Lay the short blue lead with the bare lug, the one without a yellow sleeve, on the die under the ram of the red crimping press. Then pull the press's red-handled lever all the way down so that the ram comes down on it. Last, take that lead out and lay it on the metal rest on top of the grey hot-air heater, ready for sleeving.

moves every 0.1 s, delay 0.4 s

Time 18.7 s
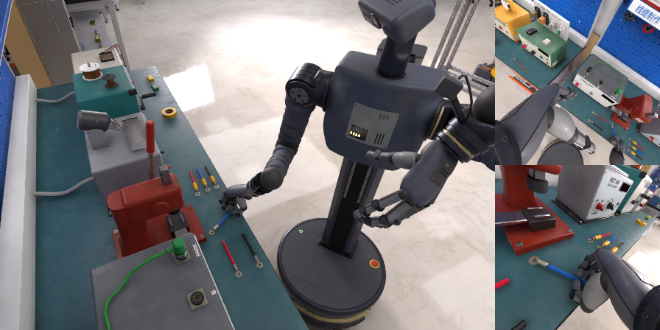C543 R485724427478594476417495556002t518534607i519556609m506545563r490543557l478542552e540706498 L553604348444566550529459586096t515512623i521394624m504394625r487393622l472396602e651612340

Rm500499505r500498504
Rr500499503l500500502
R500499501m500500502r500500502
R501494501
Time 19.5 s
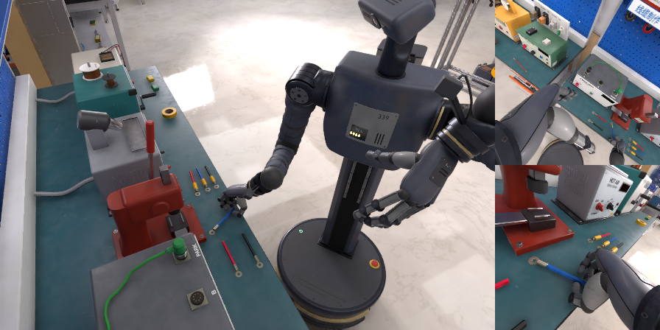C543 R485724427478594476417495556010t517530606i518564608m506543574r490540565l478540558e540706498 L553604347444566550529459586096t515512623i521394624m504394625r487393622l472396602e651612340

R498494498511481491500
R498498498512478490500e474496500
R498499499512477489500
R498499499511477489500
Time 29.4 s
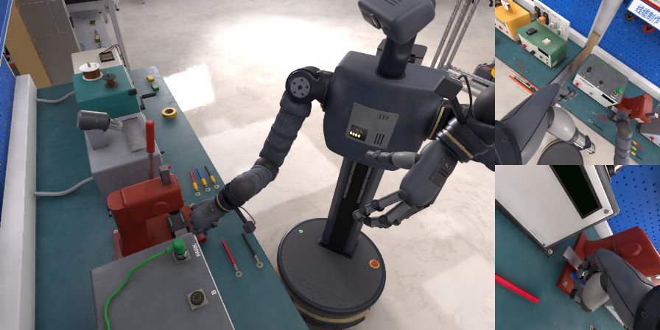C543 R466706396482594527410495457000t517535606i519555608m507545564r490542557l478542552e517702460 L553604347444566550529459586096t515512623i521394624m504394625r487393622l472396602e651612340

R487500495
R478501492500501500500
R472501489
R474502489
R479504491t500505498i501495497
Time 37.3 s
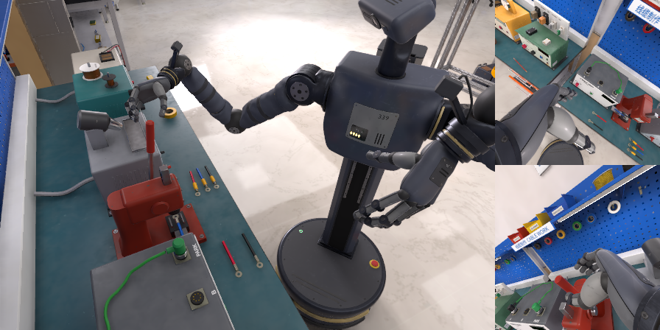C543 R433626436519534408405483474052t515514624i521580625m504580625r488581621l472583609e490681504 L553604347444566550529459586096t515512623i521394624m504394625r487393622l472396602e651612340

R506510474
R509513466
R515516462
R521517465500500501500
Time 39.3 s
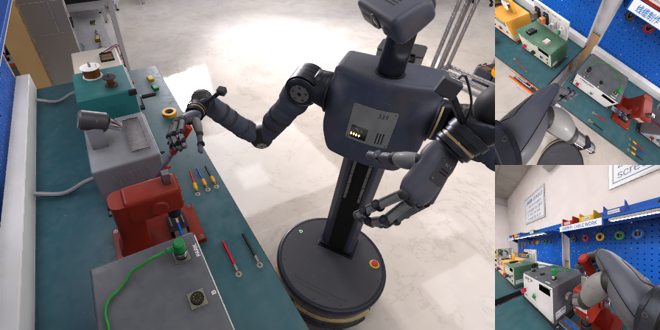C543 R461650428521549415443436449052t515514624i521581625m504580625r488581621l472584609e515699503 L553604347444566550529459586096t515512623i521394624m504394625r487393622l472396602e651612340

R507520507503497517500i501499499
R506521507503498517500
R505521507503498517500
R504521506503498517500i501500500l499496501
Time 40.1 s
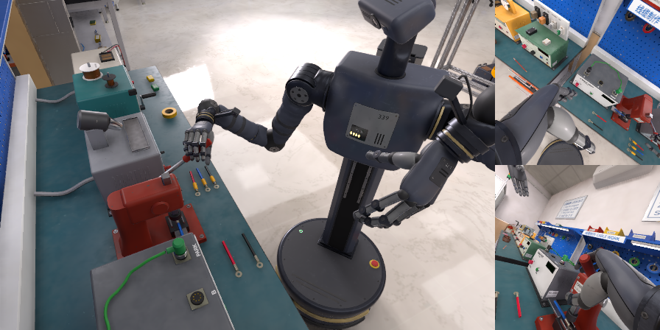C543 R468667434502562421487422439051t515514624i521580625m504580625r488581621l473582609e528703503 L553604347444566550529459586096t515512623i521394624m504394625r487393622l472396602e651612340

R499521504503501517500
R498521503503501517500
R497520503503501517500i500499501
R497518502502502515500l500498500
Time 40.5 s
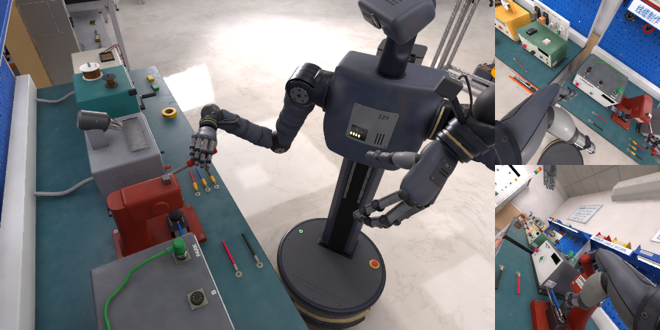C543 R468675436487564424509425435052t515514624i521581625m504580625r488581621l472582610e533704502 L553604347444566550529459586096t515512623i521394624m504394625r487393622l472396602e651612340

R497515501501502512500
R497512501499501508500r500499500
R497509501499501505500i500498500r500498500
R498507501499501503500l501500500
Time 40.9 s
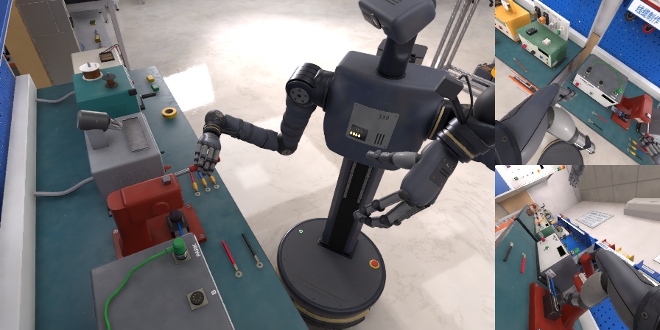C543 R467684437470561427527432432052t515514624i521581625m504580625r488582621l472582610e540706501 L553604347444566550529459586096t515512623i521394624m504394625r487393622l472396602e651612340

R498505501499501502500
Ri501497499l501501500
hold
Rr499497500
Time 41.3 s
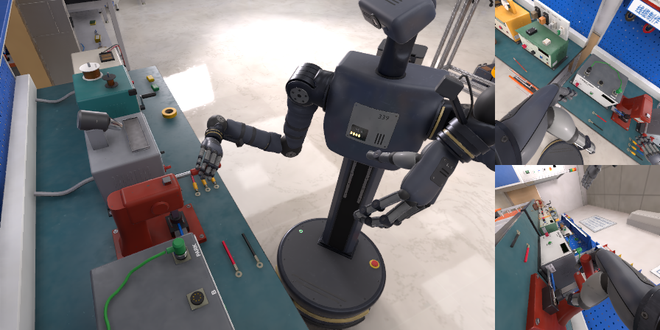C543 R466688437461556427535436432052t515514624i521581626m504580625r488582622l472581610e543707499 L553604347444566550529459586096t515512623i521394624m504394625r487393622l472396602e651612340

R498505501500500501500l500501500
R498507500499500502500i501498501
R497510500499500504500
Ri502497501r500496500
hold
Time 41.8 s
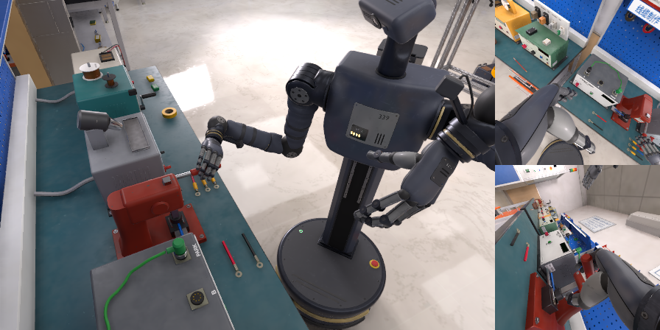C543 R466688437460555427536436432052t515514624i521580625m504580625r487582622l473582610e544707498 L554604347444566550529459586096t515512623i521394624m504394625r487393622l472396602e651612340

Ri502494500
R497509501499501502500i502493500
hold
Ri502493500r500496499
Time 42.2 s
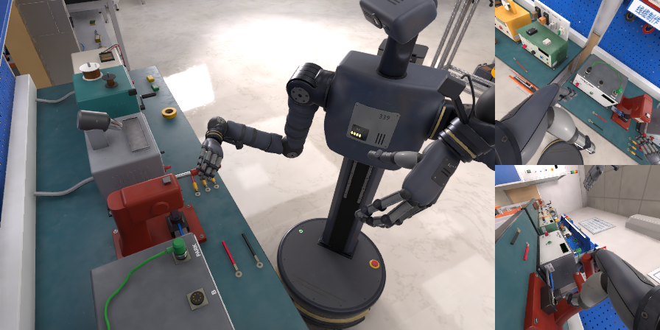C543 R466688437460554426537436433053t515514624i520583625m504580625r487581622l473583610e544707498 L554604347444566550529459586096t515512623i521394624m504394625r487393622l472396602e651612340

hold
R498505501501500499500
R499500501502500496500i501493501
R500494501501500493500
R501487501500500489500i500496500
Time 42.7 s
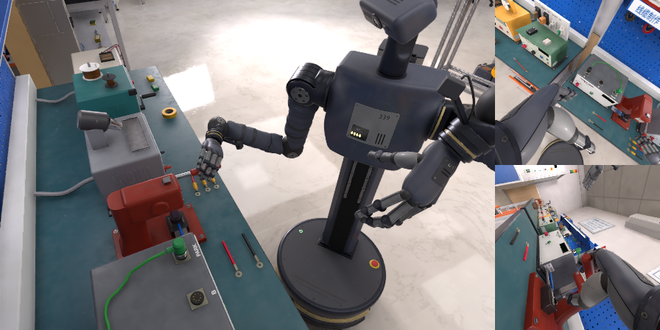C543 R466688437459553426537435433053t515514624i521582625m504580625r487581622l473583610e544707498 L554604347444566550529459586096t515512623i521394624m504394625r487393622l472396602e651612340

R501482501499500485500i500498500
R500481501497499483500i499500500
R499481500496499482500i499501500
R499480499497500482500i499501500r500498500
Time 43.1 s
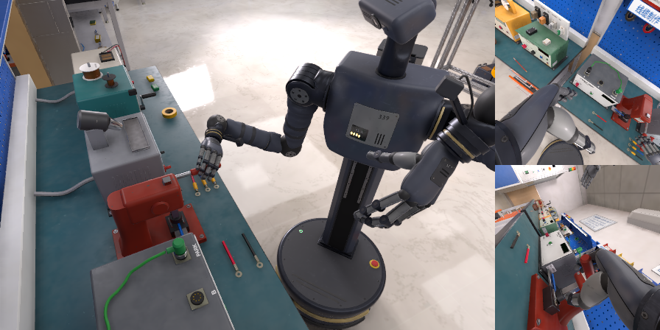C543 R467687437464558427533435432050t515514624i522577626m504580625r487581621l473583610e542706499 L553604347444566550529459586096t515512623i521394624m504394625r487393622l472396602e651612340

R498480499497501481500e486498500
R497480498496501481500i499500500r500499500
R496480497496501481500
R495480497496501481500r500501500
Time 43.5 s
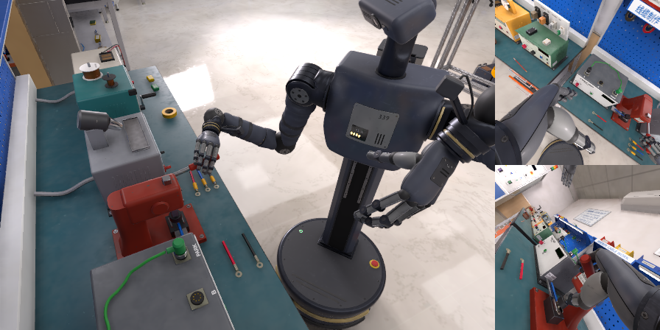C543 R468679436479563425517427434051t515514624i522578626m504580625r487580621l473583610e536705502 L553604347444566550529459586096t515512623i521394624m504394625r487393622l472396602e651612340

R494479497496502481500i500500499r500502500
R493479496496503481500l499500500
R493480495496503481500
R492480495496504481500
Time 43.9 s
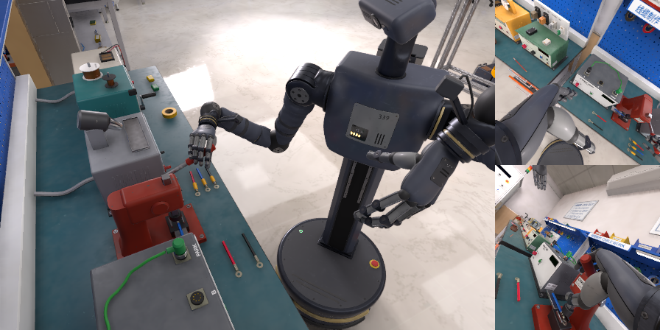C543 R468670435495564423496423436052t515514624i521580626m504580625r487578621l473583609e530704503 L554604347444566550529459586096t515512623i521394624m504394625r487393622l472396602e651612340

R491480494496504481500i500499501l500499500
R490480493496505481500l500498500
R489481493497505482500
R488481493497506482500l500497500
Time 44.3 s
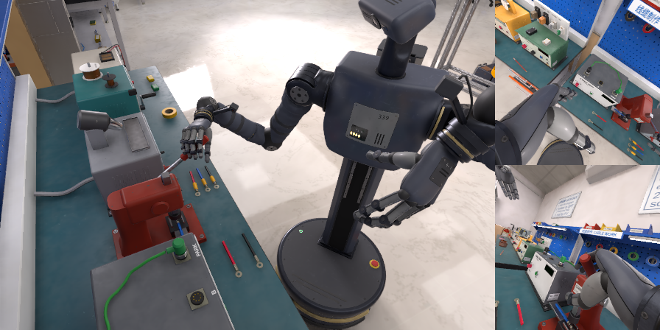C543 R467661432509560420474424440052t515514624i521580625m504580625r487580621l472584609e524702504 L553604347444566550529459586096t515512623i521394624m504394625r487393622l472396602e651612340

R487482492497507482500
R486482491497507482500
R485483491498507482500
R484484490498508482500
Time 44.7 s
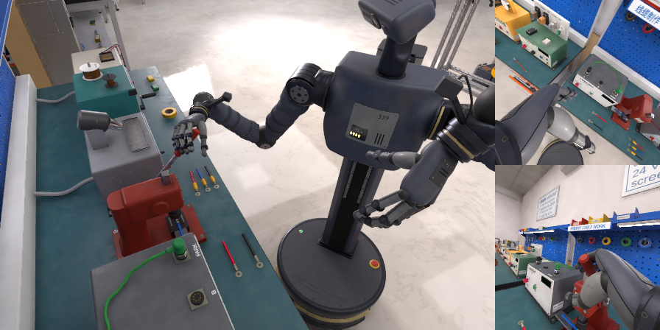C543 R463653429519553417451432445052t515514624i521581626m504580625r487580621l472584609e517699504 L553604347444566550529459586096t515512623i521394624m504394625r487393622l472396602e651612340

R483485490498509482500l500497500
R483485489499509483500
R482486489499509483500
R481488488499510483500l500496501
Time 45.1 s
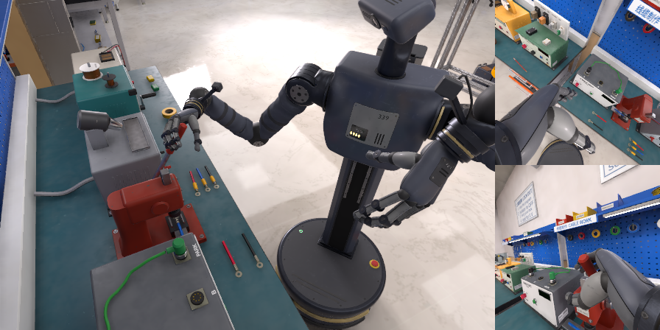C543 R457645425524545414430446453052t515514624i521580626m504580625r487580621l472584609e510696504 L553604347444566550529459586096t515512623i521394624m504394625r487393622l472396602e651612340

R479489488500510484500
R477488492500509486500i500501500
R475486508500506491500
R475482526500503496500
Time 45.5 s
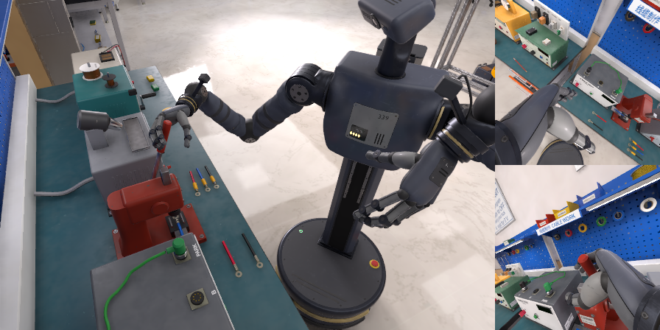C543 R450639420523538410414465463052t515514624i521580626m504580625r487580621l473583608e502691503 L553604347444566550529459586096t515512623i521394624m504394625r487393622l472396602e651612340

R480481538l500501500
R487483540l500503500
R492488531
R495492520
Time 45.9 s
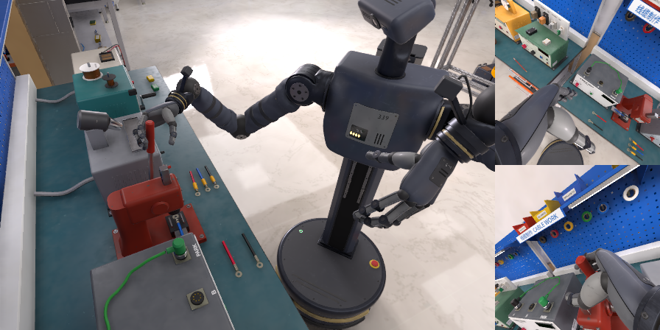C543 R440634418520534408405482473052t515514624i521580626m504580625r487580621l473581609e493685502 L553604347444566550529459586096t515512623i521394624m504394625r487393622l472396602e651612340

R498496509
hold
R500500500
hold
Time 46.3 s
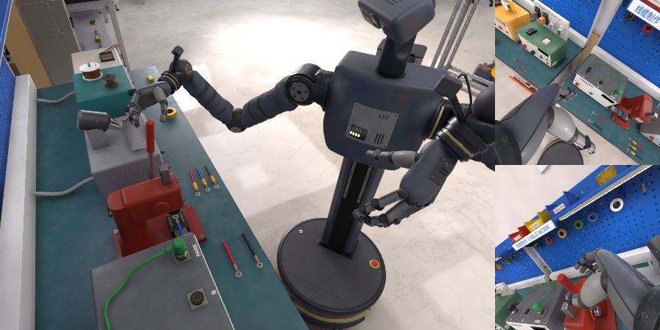C543 R433627434519534408405482474052t515514624i521581626m504580625r487580621l473583609e490680506 L553604348444566550529459586096t515512623i521394624m504394625r487393622l472396602e651612340

hold
Rt500497501i499504501m500495498r500499500
Rt500489501i498512501m500482489r501487496l501493500
Rt500483500i496516500m501469471r501469480l503474493
Rt501482499i496520497m502470458r502462456l506459474
Rt501486498i497513497m501484465r502476453l505465455
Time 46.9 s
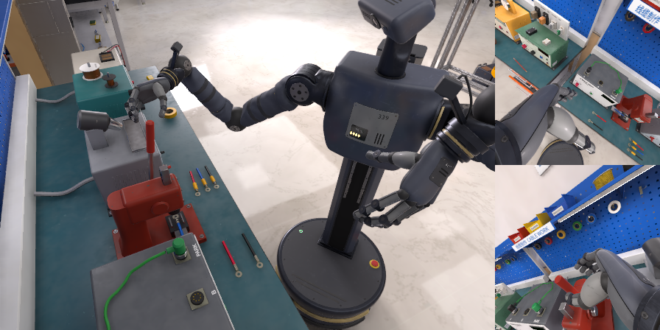C543 R433626436519534408405483474052t515514624i521581626m504580625r487580621l473583609e490680506 L553604348444566550529459586096t515512623i521394624m504394625r487393622l472396602e651612340

Rt500490498i498508498m501494479r502492468l502484462
Rm501499491l500498477
Rr500500496
Rl501500496
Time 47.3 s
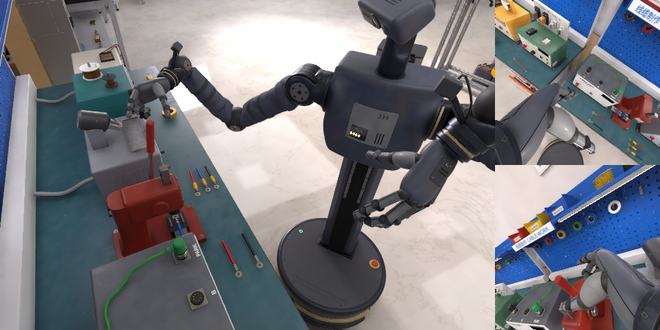C543 R433626436519534408405483474064t515495625i517601625m505546588r489543589l477547593e490680506 L553604348444566550529459586096t515512623i521394624m504394625r487393622l472396602e651612340

R501500501t500504501i499496501
R503503503503497501500t500512502i499488502
R506508505506493502500t500512501i500486501
R511514507508489504500t500512499i500486496
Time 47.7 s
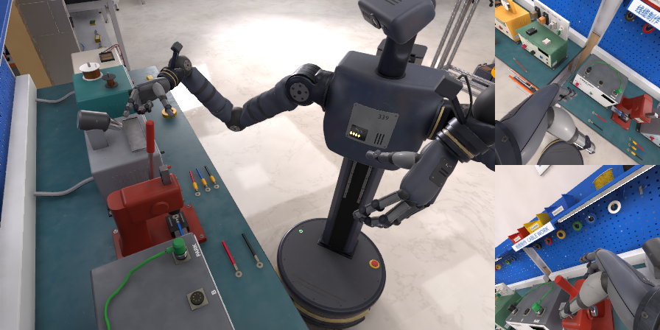C543 R433626436519534408405483474072t515488623i516606624m506544574r490540567l478539561e490680506 L553604348444566550529459586096t515512623i521394624m504394625r487393622l472396602e651612340

R516519510511485506500t500510494i500489489
R520524511514482508500t500511487i501488483
R522527510516481510500t500511484i501490487
R524530508516481512500t501510487i502490493
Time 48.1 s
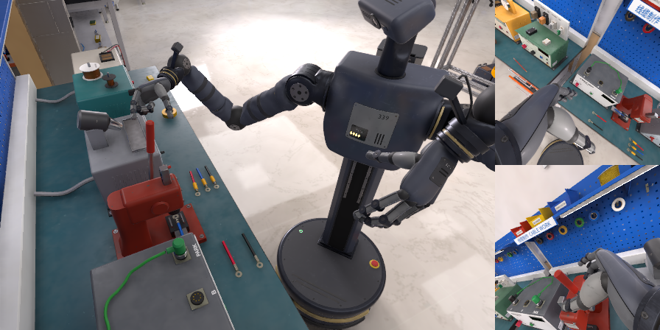C543 R435629438524540411407482467054t515499625i515592625m506544574r490540566l479539560e490679507 L553604347444566550529459586096t515512623i521394624m504394625r487393622l472396602e651612340

R526533505516481513500t501513493i501490498
R528536500516483515500t501510498i501488500
R530539495515486516500t501511499i501490500
R529540488515489516500t501507500i501495500
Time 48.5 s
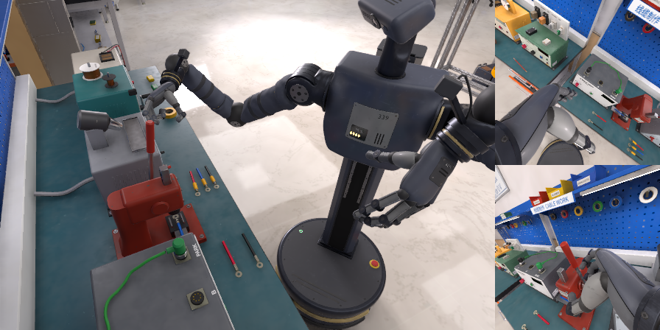C543 R444640443538561430422481440032t516514611i516577608m506544574r490540566l479539560e491678511 L553604348444566550529459586096t515512623i521394624m504394625r487393622l472396602e651612340

R528539482514492516500t501505500i501497500
R525537475513497517500i500499500
R522536469512501516500t499496499i500496499m500500499r500500499
R519534464512506515500t500499500i500499500m500500501
